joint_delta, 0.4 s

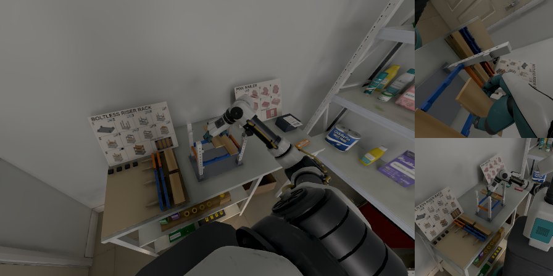R joints 13 52 116 76 -85 -62, 450 -338 222, 35 -15 -93, 17 98 -10, 45, tips 15 17 124, 23 77 125, 6 76 125, -10 43 56, -22 42 50. Torso joints 457. Base. Camera 59 -49 712, 60 -37 -71, -53 -85 0

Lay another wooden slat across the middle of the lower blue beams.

R426486462477554433485t501523495i499487498m499488497r500500500l500500500 B500500500
